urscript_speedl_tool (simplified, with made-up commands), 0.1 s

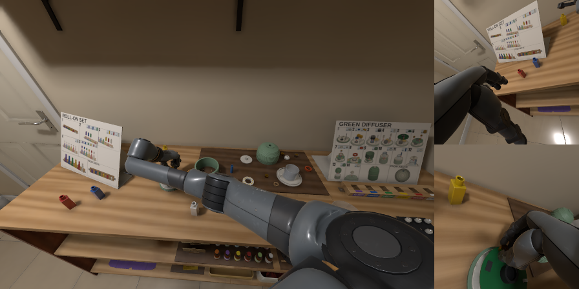R -226 550 514, 0 100 -1, 66 0 75, 9, tips 17 35 124, 25 61 124, 6 59 124, -14 42 57. L -548 319 72, -1 100 -1, 43 -1 -90, 96, tips 17 13 122, 29 -106 123, 6 -107 125, -18 -107 121. Base. Head -25 38. Camera 611, 0 62 79, 100 0 0

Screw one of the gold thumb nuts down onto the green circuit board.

right: speedl(in_tool([0.000, 0.000, 0.000, 0.00, 0.00, 0.00]), a=5)
right: rq_move(226)
right: set_thumb([-0.020, -0.134, 0.037])
right: set_index([0.000, 0.071, 0.019])
right: set_middle([0.000, 0.071, 0.032])
right: set_ring([0.000, 0.000, 0.000])
left: speedl(in_tool([0.000, 0.000, 0.000, 0.00, 0.00, 0.00]), a=5)
left: rq_move(0)
left: set_thumb([0.000, 0.000, 0.000])
left: set_index([0.000, 0.000, 0.000])
left: set_middle([0.000, 0.000, 0.000])
left: set_ring([0.000, 0.000, 0.000])
set_base([0.000, 0.000, 0.00])
set_head([0.00, 0.00])
